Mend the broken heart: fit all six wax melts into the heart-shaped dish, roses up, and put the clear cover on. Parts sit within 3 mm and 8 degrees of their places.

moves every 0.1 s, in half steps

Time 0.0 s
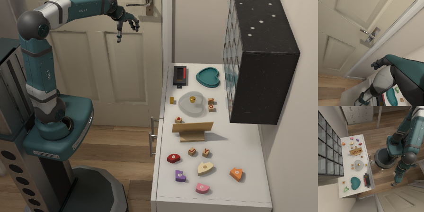C544 R457704584499600500558500582096t515488623i521606624m504606625e395634486

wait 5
Ri499500500m500492500
Ri497500500m500470494
Ri495500500m501447474
Ri495500500m502448453
Rm502469457
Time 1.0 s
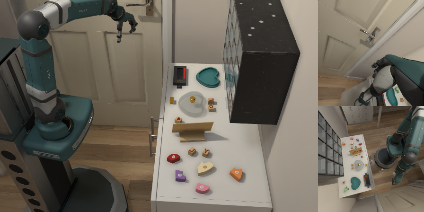C544 R457704584499600500558500582076t515488623i517605624m505554601e395634486

Rm501490474
hold
hold
hold
hold
B501500503
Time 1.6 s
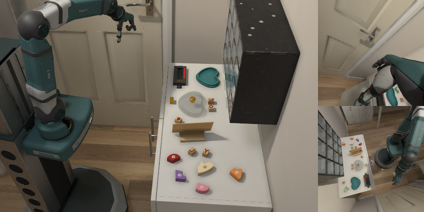C544 R457704584499600500557500582072t515488623i515605624m506544575e395634486

B502500511
B504500523
R498500501 B507500536
B510500548
R500500500 B511501558
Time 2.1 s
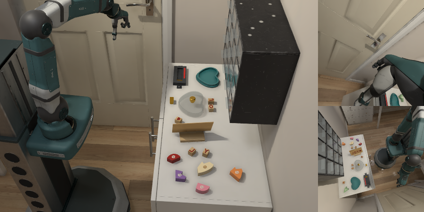C544 R449704591499600500549500587072t515488623i515605624m506544575e397634488

B513501565
R498500501 B514501571
R500500500 B515501575
B515501578
B515501578
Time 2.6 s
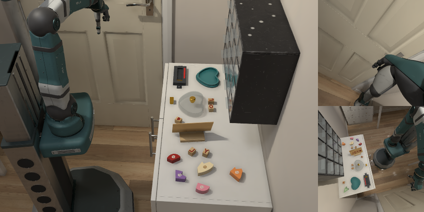C544 R425705606499600500524500597072t515488623i515605624m506544575e402634493

B515501576
B515501572
B513501566
B511501558
B509501548
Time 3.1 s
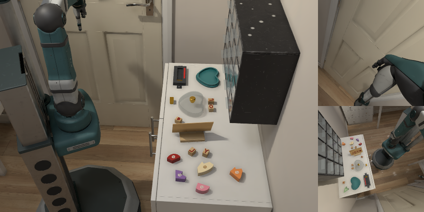C544 R398705614499600500498500600072t515488623i515605624m506544575e406634499

R500500500 B508500537
B505500525
R502500499 B503500513
R502498499
hold
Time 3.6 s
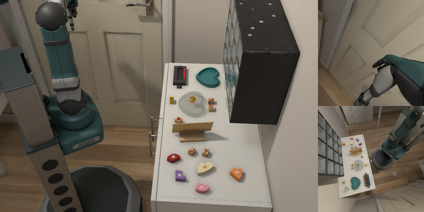C544 R390704615499600500490500600072t515488623i515605624m506544575e407634501

R500500500
hold
hold
hold
hold
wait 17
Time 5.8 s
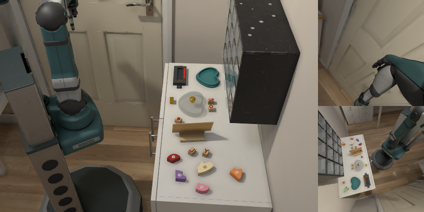C544 R390705615499600500490500600072t515488623i515605624m506544575e407634501

R521494496495502498500t500511502i500483502
R545488491489504496500
R577482479483508493500t500514501i500485501
R602478471479512493500t500510500i500497500
R613478461477514494500t500508499i500497499
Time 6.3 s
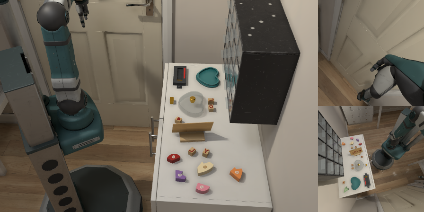C544 R408700610503599486498514599047t515504625i515588626m506544575e408634500

R617482452477514494500t500507501i500489500m500500498
R615486440479514495500t500502500i500498500m500500499
R612488433483516497500t500501500
R607492424484518499500m500500501
R606498418484520499500
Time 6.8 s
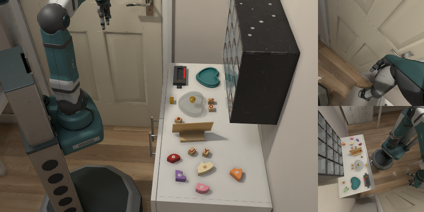C544 R435697592502595470513530595041t515508625i515585626m506544574e409634496

R601500411488522499500
R596504407491524500500
R594504401491524500500
R590508399491526500500
R586510394494528501500
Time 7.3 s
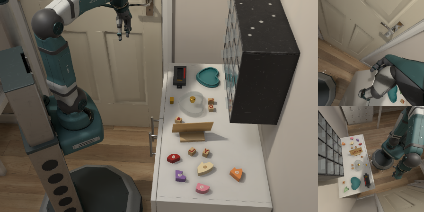C544 R457699568493593463534537587042t515508625i515586626m506544574e406634488

R581512390496530500500
R578512387497532499500
R575514386499534498500
R571516384499536498500
R568518381499536498500
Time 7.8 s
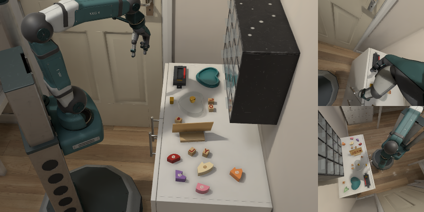C544 R475702540482592466559538571042t515508625i515586626m506544574e399634483

R564520378498538496500
R563520376500538496500
R561520376500538496500
R558520375500538496500
R555522374499538494500
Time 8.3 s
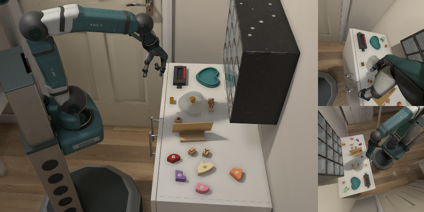C544 R489708511474593474581536546042t515508625i515586626m506544574e396635487

R553524373499538494500
R551524374499536494500
R550524372499534494500
R550524372498532492500
R548526373498532492500
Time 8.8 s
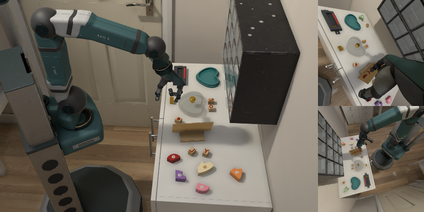C544 R503714481471594483593531517042t515508625i515586626m506544574e405634490

R549526375496530493500
R549528375496528493500
R547530376496526493500
R545530376496526491500
R544532377496524491500
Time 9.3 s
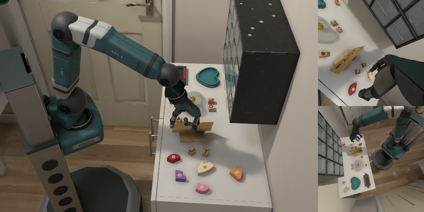C544 R516722451473596489596526492042t515508625i515586626m506544574e422635485

R544534379497524490500
R545538381497524490500
R544540384496524488500
R543544389496524487500
R541546399497524486500
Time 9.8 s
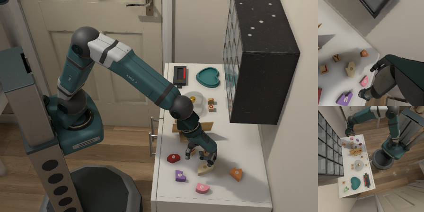C544 R528732422479598493594518471042t515508625i515586626m506544574e438641473

R532544421497522486500
R523540444497518486500
R512528465499512489500
R505518479499508494500
R503508492500504496500
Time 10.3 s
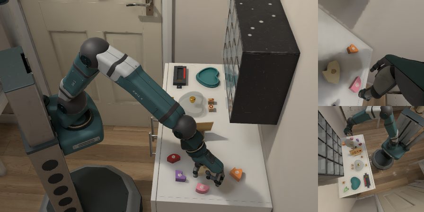C544 R533740411487599495591510459042t515508625i515586626m506544574e445647466

hold
R500500500499500498500
hold
hold
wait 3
R496514509t500504500i500496500
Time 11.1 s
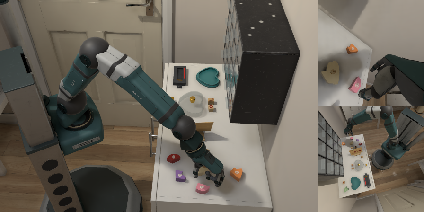C544 R533740411488599495591509459042t515508625i515586626m506544574e445647466

R490530516501498502500
R492542515i500496500
R496548506t500499500i500499500
R499546503t500509499i500490499m500500499
R498536501t500502500i500499500m501500500
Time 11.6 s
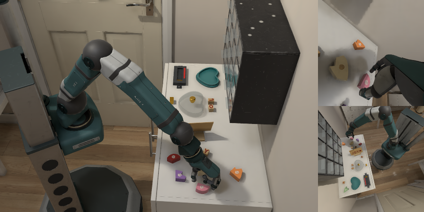C544 R532751413487599495591510459035t515512625i515580625m506544574e448648465

R498526501t501510499i501489499m500500499
R500518500t500498500i500504500m500500501
hold
Rt499495500i499507500
Rt500498500i500502500
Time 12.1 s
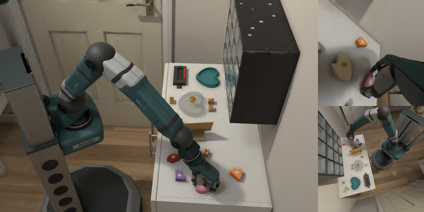C544 R532755414487599495591510459032t515514624i515580625m506544575e449650464

R500500500t500499500
Rt500506500i500495500
hold
Ri500495500
Rt500504500i500495500
Rt500504500
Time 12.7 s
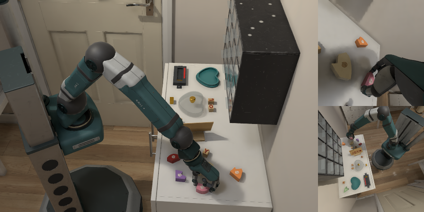C544 R532755414487599495591510459025t515519624i515575625m506544575e449650464

Rt500501500i500499500m500500499
Rm500500498
Rm500500497
Rt500502500i500498500
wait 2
R500500500504508498500i500497500
R499500498509518496500
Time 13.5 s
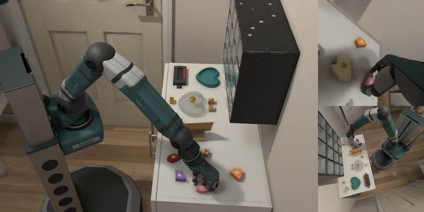C544 R532755414488599498589510456025t515519625i515575626m506544572e449650464

R497500495516530492500
R499500494519538488500
R497502495520542486500
R497502495519542484500
R495500494518542482500
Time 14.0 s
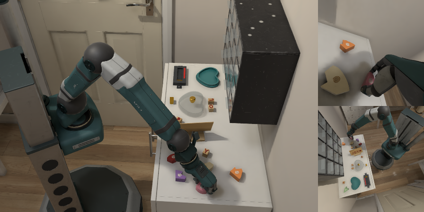C544 R532755413503599516570510429025t515519625i515574626m506544572e448649463

R495502494517542480500
R493502495516540479500
R494502496515538477500
R494502496512536476500
R494502496512534476500
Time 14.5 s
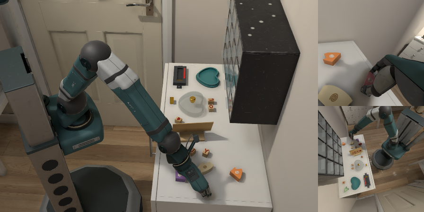C544 R531755412531592524542509410025t515519625i515574626m506544572e446648463

R495502498509524482500
R496500500505516488500
hold
R500500500501502497500
hold
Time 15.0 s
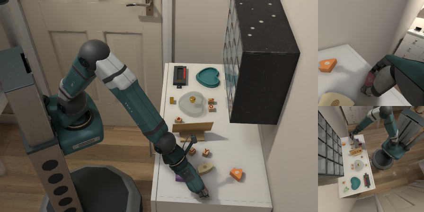C544 R531755412540588524533510406025t515519625i515574626m506544572e445647463

hold
Ri500499500
R499498498t500501500
R500492500t500499500i500501500
R500484500498498501500t500496500i500503500
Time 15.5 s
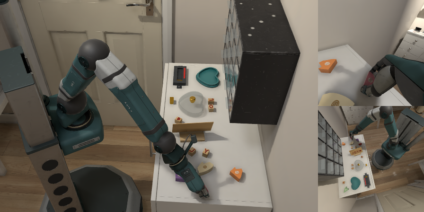C544 R531754412540588524533510406026t515518625i515575626m506544572e445647464

R497474499495494503500t500494500i500505500
R496468497489488505500t500492500i500509500m500500501
R495474498481478507500i500507500m500500502
R495490498476472510500
R495498498480476510500i500501500
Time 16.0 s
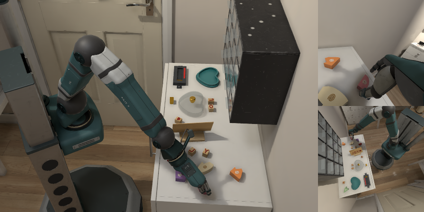C544 R529749411531594516549499413039t515510625i515584626m506544573e441645466

R497500499487484506500m500500501
R498500501
R498500501498498501500
R500500500
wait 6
R506506504501502497500t500504500i500497500
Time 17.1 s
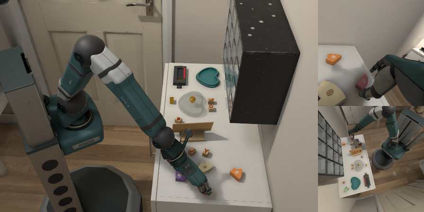C544 R529749411528595514553497415039t515509625i515584626m506544574e441644466

R512512505504504496500
R512518505503504496500i500497500
R506520504501502497500t500503500i500496500
R502518504t500503500i500495500
R501512502t500503500i500494500
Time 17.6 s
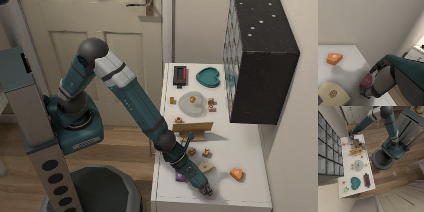C544 R531753412531594515551497414032t515514625i515579626m506544574e444646464

Rt500504500i500494500
Rt500504500i500493500
R500500500t500504500i500493500
Rt500501499i500497499
Rt501505499i501494498m500500499
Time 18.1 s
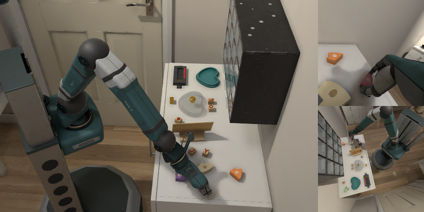C544 R531754412531594515551497414026t515517625i515572626m506544574e444647464

Rt501507499i501493498m500500497
Rt501508499
Rt500508499m500500497
Rm500500497
Rt500507499m500500497
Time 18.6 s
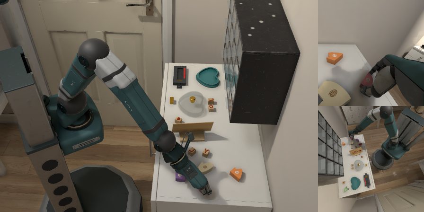C544 R531754412531594515551497414025t515517624i515571625m506544570e444647464

hold
Rm500500497
hold
R500498500
R500492500t501507499m500501498
R500482504500500500500
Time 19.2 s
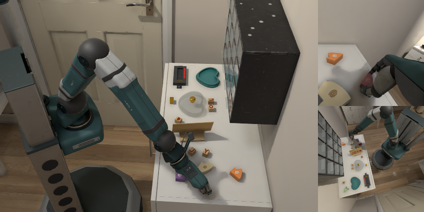C544 R531753412531594515551497414025t515518624i515572625m506544566e444646464

R504468525501496502500
R506456548501490502500
R509446576500484504500
R512438595501480506500
R513436606501476506500
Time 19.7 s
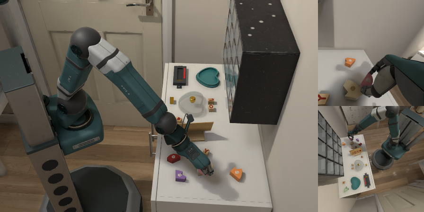C544 R533741427527594519560499420025t515518624i515572625m506545565e437641473

R515438609501476506500
R516442613501474506500
R516446617501474506500
R515456623500472504500
R516466626499472503500
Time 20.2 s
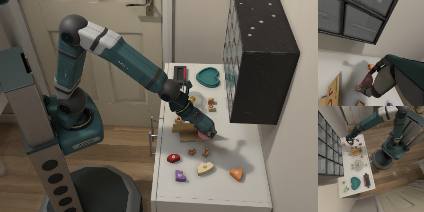C544 R535727456517596523577502436025t515518624i515572625m506545565e427636484

R515480629500472500500
R515490631501472497500
R515504631501472497500
R515516631500472496500
R518524630502472495500
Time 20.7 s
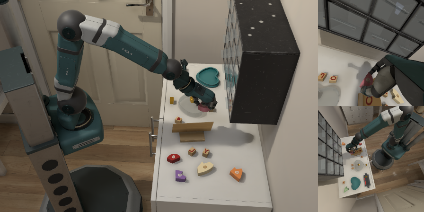C544 R539725488512596526591499458025t515518624i515572625m506545565e426636489

R520526629502474495500
R526528628503476496500
R528530627503476496500
R532532627503478496500
R535534623503478496500
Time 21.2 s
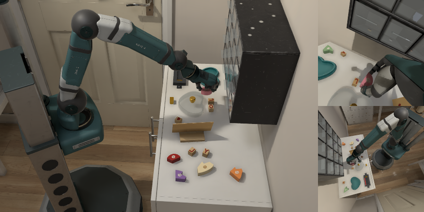C544 R545733520509595529598497479025t515518624i515572625m506545565e437639495

R537536622502480499500
R538538620502482499500
R536536612504484498500
R533534602504486498500
R527530580504490498500
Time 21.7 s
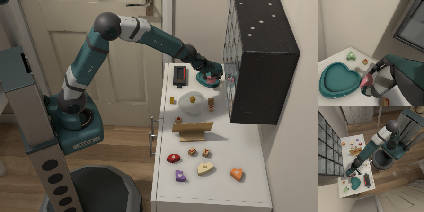C544 R555742549505595531600497495025t515518624i515572625m506545565e452648506

R518526558501492497500
R510518533
R504514516502498499500
hold
hold
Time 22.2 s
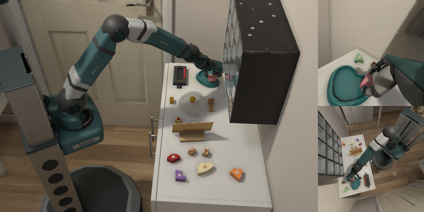C544 R557747557504595532600496499025t515518624i515572625m506545565e457652510

R500500500
hold
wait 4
R499508498502504504500
R498516496503506505500
R501520497502504504500
